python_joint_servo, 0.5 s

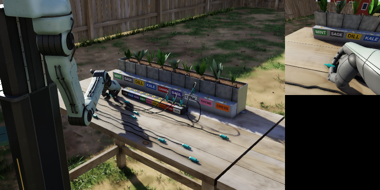R joints -109 15 95 -4 -63 50, -159 610 0, -48 18 -86, 34 94 1, 0, tips 23 42 129, 24 68 131, 8 54 76, -14 52 67. Torso joints 640. Base. Camera 981 -863 760, -48 79 -38, 86 51 -3
arm.servo_j([-1.905, 0.256, 1.650, -0.074, -1.091, 0.872])
arm.gripper.move(0.000)
arm.move_thumb(0.023, 0.042, 0.129)
arm.move_index(0.024, 0.068, 0.131)
arm.move_middle(0.008, 0.054, 0.076)
arm.move_ring(-0.014, 0.052, 0.067)
torso.move(0.640)
base.move(0.000, 0.000, 0.000)

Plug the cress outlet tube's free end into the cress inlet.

arm.servo_j([-1.904, 0.252, 1.646, -0.069, -1.084, 0.876])
arm.move_thumb(0.023, 0.053, 0.124)
arm.move_index(0.026, 0.057, 0.125)
arm.move_ring(-0.013, 0.051, 0.068)
